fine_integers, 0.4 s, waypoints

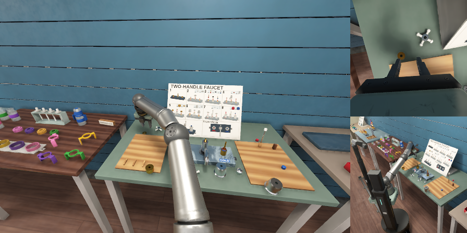R 746 -245 80, 21 -21 -95, -78 -63 -3, 43. Base. Camera 4 94 595, 68 -54 -49, -62 -79 0
74567,-24528,8003,27112,-12973,4306,4296,0,0,0

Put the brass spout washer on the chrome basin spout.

78043,-23727,4174,27376,-11550,4803,4296,0,0,-3
